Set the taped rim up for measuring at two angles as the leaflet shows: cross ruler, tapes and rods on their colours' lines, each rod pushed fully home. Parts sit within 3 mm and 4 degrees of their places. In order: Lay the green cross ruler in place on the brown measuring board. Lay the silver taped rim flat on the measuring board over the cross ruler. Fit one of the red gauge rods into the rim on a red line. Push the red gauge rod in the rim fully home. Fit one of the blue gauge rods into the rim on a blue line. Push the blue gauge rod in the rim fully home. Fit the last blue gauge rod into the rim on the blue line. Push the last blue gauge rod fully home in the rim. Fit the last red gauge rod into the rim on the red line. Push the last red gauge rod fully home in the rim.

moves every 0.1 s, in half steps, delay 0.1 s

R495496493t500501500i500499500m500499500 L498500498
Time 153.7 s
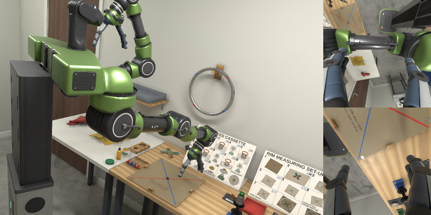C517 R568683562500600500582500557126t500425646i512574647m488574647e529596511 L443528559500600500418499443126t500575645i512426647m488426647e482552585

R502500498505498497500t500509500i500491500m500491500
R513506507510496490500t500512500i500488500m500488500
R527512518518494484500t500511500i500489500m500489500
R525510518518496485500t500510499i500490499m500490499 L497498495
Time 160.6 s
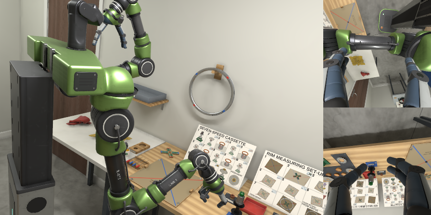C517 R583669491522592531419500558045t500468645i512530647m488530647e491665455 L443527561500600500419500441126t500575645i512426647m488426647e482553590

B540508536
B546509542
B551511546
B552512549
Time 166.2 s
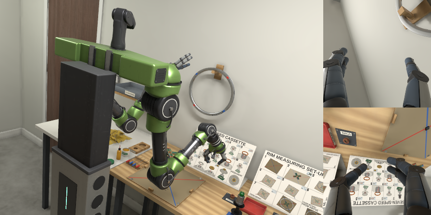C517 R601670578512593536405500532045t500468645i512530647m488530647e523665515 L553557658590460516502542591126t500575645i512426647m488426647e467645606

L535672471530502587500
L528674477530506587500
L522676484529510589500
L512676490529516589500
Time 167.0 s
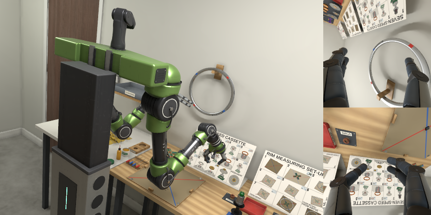C517 R601670578512593536405500532045t500468645i512530647m488530647e523665515 L558621655582558501500499600126t500575645i512426647m488426647e462650600

L482668545532546597500
L480654563532552597500
L476638572528556594500
L472614572526556586500
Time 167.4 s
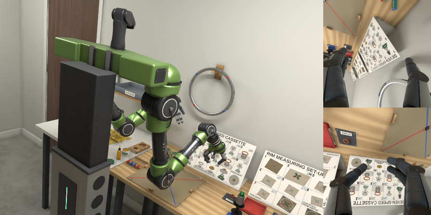C517 R601670578512593536405500532045t500468645i512530647m488530647e523665515 L554649665536593496535491593126t500575645i512426647m488426647e467645605

L469590565520554574500
L473562549516544557500
L476542536511534541500
L485522519507520524500
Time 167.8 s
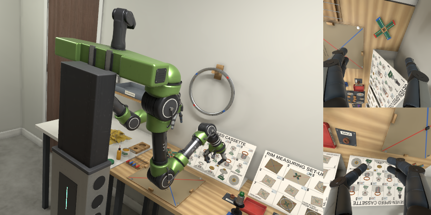C517 R601670578512593536405500532045t500468645i512530647m488530647e523665515 L549661674503600499560499580126t500575645i512426647m488426647e473638610

hold
hold
hold
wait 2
L496498499
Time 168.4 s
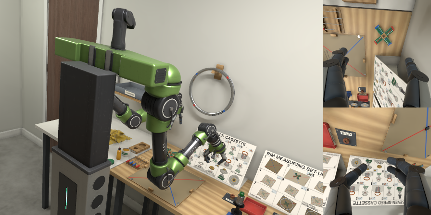C517 R601670578512593536405500532045t500468645i512530647m488530647e523665515 L548661675500600500561500579126t500575645i512426647m488426647e474637611

L495498497
hold
hold
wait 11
L500514502t500492500i500508500m500508500
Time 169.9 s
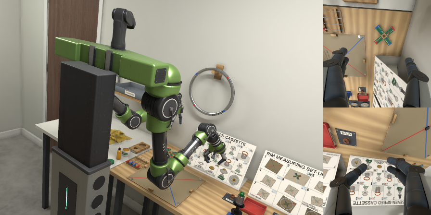C517 R601670578512593536405500532045t500468645i512530647m488530647e523665515 L548661674500600500561500579126t500575645i512426647m488426647e473637610

L503534507t500488500i500512500m500512500
L506566512t500489500i500511500m500511500
L509586516t500489499i500511499m500511499
L510600519t500489500i500511500m500511500
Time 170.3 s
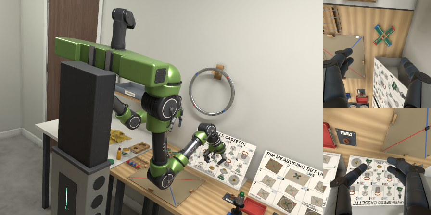C517 R601670578512593536405500532045t500468645i512530647m488530647e523665515 L549670676500600500561500579106t500562646i512439647m488439647e473637610

L512600521t500489500i500511500m500511500
L509586516t500488500i500512500m500512500
L506566512t500489498i500512497m500512497
L503538507t500492497i500505498m500505498
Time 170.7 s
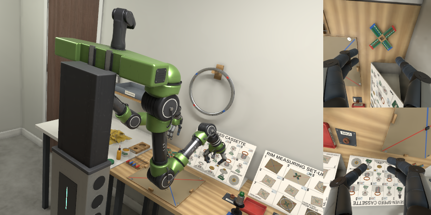C517 R601670578512593536405500532045t500468645i512530647m488530647e523665515 L551686679500600500561500579077t500548645i512454646m488454646e473637611

L500516502t500490500i500508500m500508500
L498502500500500500500t500497497i500503497m500503497
Lt500490499i500509499m500509499
Lt500483497i500514498m500514498
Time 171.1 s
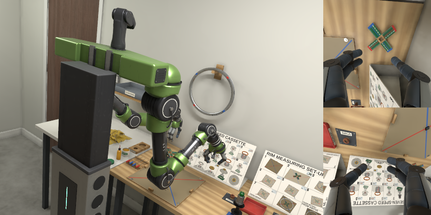C517 R601670578512593536405500532045t500468645i512530647m488530647e523665515 L552688680500600500561500579058t500538643i512462643m488462643e473636611

Lt500499500i500501500m500501500
R498508500e502510502 L496508499t500507499i500494500m500494500e502508502
R498524500e502526502 L496524499t500505500i500496500m500496500e502524502
R497546497e500542500 L496544499t500494498i500504499m500504499e502540502
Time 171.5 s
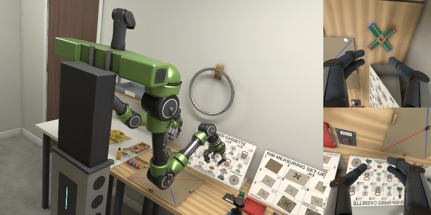C517 R601671578512593536405500532045t500468645i512530647m488530647e523666515 L552690680500600500561500579059t500538642i512462644m488462644e473638611

R498558500e498552500 L498558498t500489497i500508498m500508498e502548502
R498562500e498554498 L498562498t500506499i500496499m500496499e502550502
R498556500e500552500 L498556498i500493499m500493499e502550502
R497542497e505550505 L498542500e502548502
